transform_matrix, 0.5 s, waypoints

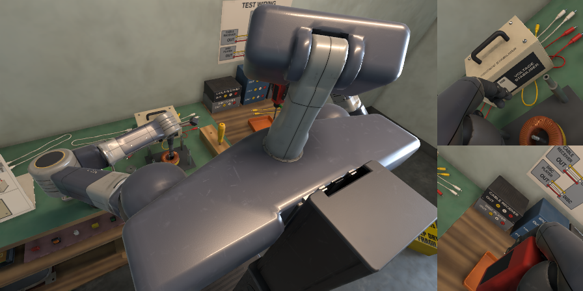R 396 -374 321, 0 0 -100, 100 0 0, 36, tips 16 13 124, 21 64 126, 4 64 126, -13 54 121, -28 56 109. L 493 76 122, 0 0 -100, -100 5 0, 90, tips 15 7 124, 23 -101 126, 6 -96 125, -10 -40 66, -21 -39 59. Base. Camera -118 230 789, 57 -38 -73, -48 -87 8
right matrix: -0.002 1.000 -0.004 0.396 1.000 0.002 0.000 -0.374 0.000 -0.004 -1.000 0.321; gripper: 0.036; thumb: 0.016 0.013 0.124; index: 0.021 0.064 0.126; middle: 0.004 0.064 0.126; ring: -0.013 0.054 0.121; little: -0.028 0.056 0.109
left matrix: -0.053 -0.999 -0.003 0.493 -0.999 0.053 -0.002 0.076 0.002 0.003 -1.000 0.122; gripper: 0.090; thumb: 0.015 0.007 0.124; index: 0.023 -0.101 0.126; middle: 0.006 -0.096 0.125; ring: -0.010 -0.040 0.066; little: -0.021 -0.039 0.059
base: 0.000 0.000 0.000

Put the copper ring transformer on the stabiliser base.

right matrix: -0.002 1.000 -0.005 0.396 1.000 0.002 -0.001 -0.374 -0.001 -0.005 -1.000 0.322; gripper: 0.021; thumb: 0.018 0.049 0.115; index: 0.020 0.041 0.118; middle: 0.004 0.051 0.121
left gripper: 0.072; thumb: 0.016 0.012 0.123; index: 0.015 -0.106 0.123; middle: 0.006 -0.043 0.075
